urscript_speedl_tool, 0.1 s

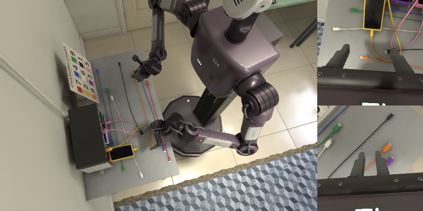R -101 1135 640, -53 81 26, 44 0 90, 21. L -6 1096 248, -51 84 -19, -33 1 94, 83. Base. Camera 1255, 3 93 37, 100 -4 0

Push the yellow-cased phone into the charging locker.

speedl(in_tool([-0.002, -0.002, -0.003, 0.00, 0.00, 0.00]), a=5) # right
rq_move(206) # right
speedl(in_tool([-0.048, -0.013, 0.094, -0.03, 0.44, -0.04]), a=5) # left
rq_move(69) # left
set_base([0.000, 0.000, 0.00])
